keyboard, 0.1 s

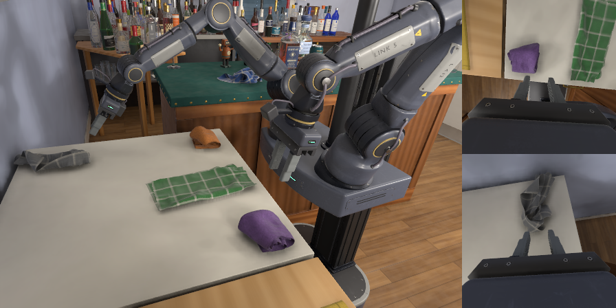R -412 410 863, -56 81 -16, -28 0 96, 37. L 126 359 573, -20 98 1, -39 -9 92, 37. Base. Camera 1301, 2 49 87, 100 -4 0

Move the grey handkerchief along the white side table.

R> a1
